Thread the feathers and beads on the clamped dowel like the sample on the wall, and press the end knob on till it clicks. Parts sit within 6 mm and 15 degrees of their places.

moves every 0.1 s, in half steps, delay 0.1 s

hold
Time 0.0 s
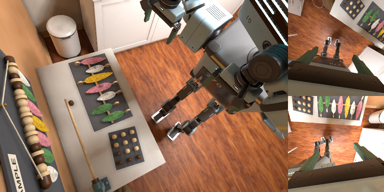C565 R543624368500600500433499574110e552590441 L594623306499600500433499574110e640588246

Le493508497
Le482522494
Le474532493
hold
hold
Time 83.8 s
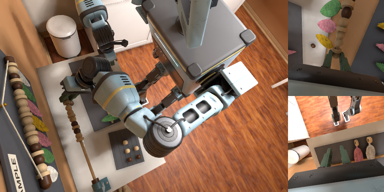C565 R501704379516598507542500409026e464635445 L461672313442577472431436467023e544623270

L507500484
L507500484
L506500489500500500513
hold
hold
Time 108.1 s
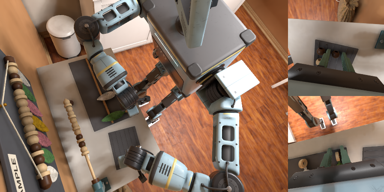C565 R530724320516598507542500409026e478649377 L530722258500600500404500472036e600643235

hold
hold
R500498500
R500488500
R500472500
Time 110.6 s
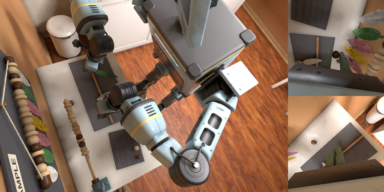C565 R468693359456590497501504600005e463622429 L495686303463591484415459466023e562627251

R431438513493462542500 L426458573492496520500
R437444513492466540500 L414460559492496520500e440476572
R449454511493472532500 L407466532492496520500
R461464508495478524500e518500554 L406474508494498518500
R473474506496486517500 L417482487495500513500
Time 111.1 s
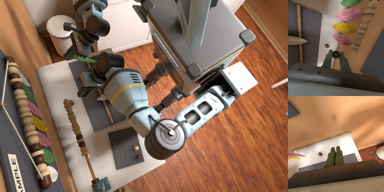C565 R450678364432568472464502593005e467620450 L473675321448582475426442465023e544622270

R484484503498492511500 L437490474496500509500
L466496475
R498498498 L485498479498502502500
L497498486
hold
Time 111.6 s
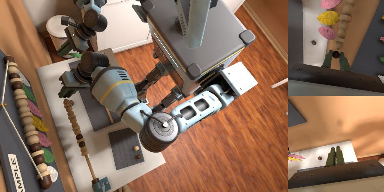C565 R446674365429562466457500590005e469620456 L459672317442577473431436467023e541623273

hold
hold
L500500498
L501500496500498500500
L503500493
L505500493
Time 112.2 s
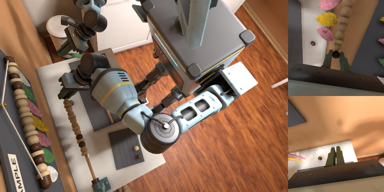C565 R446674365429562467457500590005e469620456 L459672315442577472431436467023e542623273

L504500491
L504500491
L506500491
L504502491
L503500493
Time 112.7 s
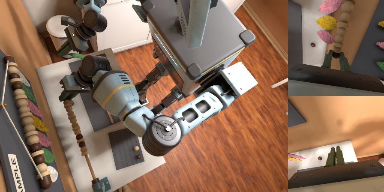C565 R446674365429562467457500590005e469620456 L460672313442577472431436467023e543623271

hold
hold
L500500500
hold
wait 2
L507500486
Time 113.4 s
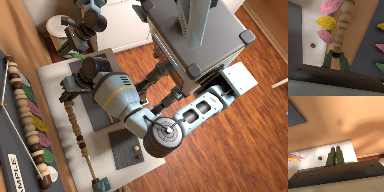C565 R446674365429562467457500590005e469620456 L461672312442577472431436467023e544623270

L513500475
L517500466
L517500464
L512500471
L508502482500500500513
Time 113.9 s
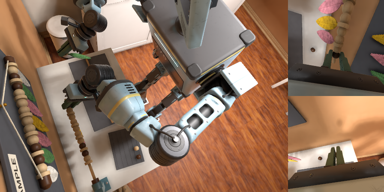C565 R446674365429562466457500590005e469620456 L464672305442577472431436467023e548623264

L504502491
hold
hold
hold
hold
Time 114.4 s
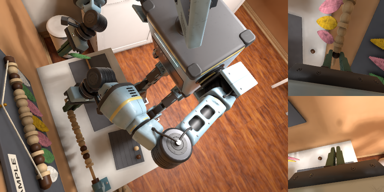C565 R446674365429562467457500590005e469620456 L465672303442577472431436467024e550623262

L500500500
hold
R500500500498500502500 L500498502
R502498489497500505500 L507490505
R505496474495500507500 L520480508
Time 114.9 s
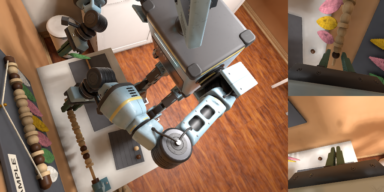C565 R446674365428561466457500590005e469620456 L465672303442577472431436467036e550623262

R507492447493500516500 L548476512503500495500
R509488427489500525500 L574484513506500489500
R514486411486500530500e478502388 L594502500507502484500e540486467
R515484405484500532500e484506377 L604520488508502480500e552496456
R516484403484500532500e492512377 L598538471510504478500e559512451
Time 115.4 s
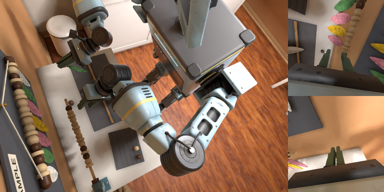C565 R448671346418542461457500590005e464620437 L483669305448582476425443465036e556619257

R515488407484500530500e509492371 L587550455510506478500e566526447
R515490409486500530500e528464363 L580558444509506476500e569530451
R518488410487500527500e541460367 L577558441509506476500e574530454
R519492424492500518500e538482398 L577558439510506478500e577532459
R518494441496500509500 L575558439510506478500e582530462
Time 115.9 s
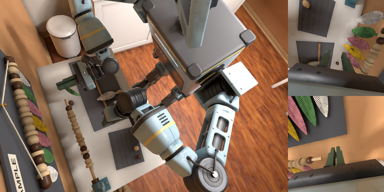C565 R453667321411512457457500590005e468616401 L506683291466593485414463466036e574625244

R514498462499500504500 L575558441509506476500
R511500477 L575556441509506476500
R506502491 L575558439510506478500
L573558439510506478500
R500500500 L571556442508506478500
